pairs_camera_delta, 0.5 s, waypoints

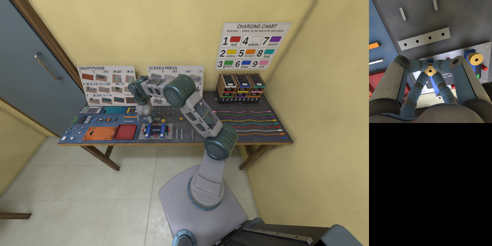R -242 -22 838, 0 62 79, 51 68 -53, 20, tips 0 -20 157, 19 0 158, 0 19 157, -19 0 157. Base. Head -27 52. Camera 717, 0 -62 -79

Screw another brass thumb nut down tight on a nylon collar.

position x=+0 y=+0 z=+1 rotation rx=-0.1 ry=+29.6 rz=+37.0 grip=-15 thumb thumb_x=+0 thumb_y=+11 thumb_z=-5 index index_x=-18 index_y=+0 index_z=-10 middle middle_x=+0 middle_y=-17 middle_z=-9 ring ring_x=+18 ring_y=+0 ring_z=-9 | base forward=+0 left=+0 turn_left=+0.0
